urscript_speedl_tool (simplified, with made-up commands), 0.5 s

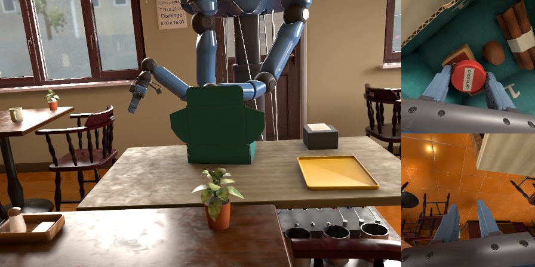R -350 312 1688, -45 88 -13, 28 0 -96, 34. L 6 438 1409, -7 100 -4, 51 0 -86, 59. Base. Camera 484, -2 26 97, 100 7 0

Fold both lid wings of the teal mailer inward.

right: speedl(in_tool([-0.008, 0.000, -0.013, 0.00, 0.00, 0.00]), a=5)
right: rq_move(163)
left: speedl(in_tool([-0.002, 0.000, -0.016, 0.00, 0.00, 0.00]), a=5)
left: rq_move(75)
set_base([0.000, 0.000, 0.000])
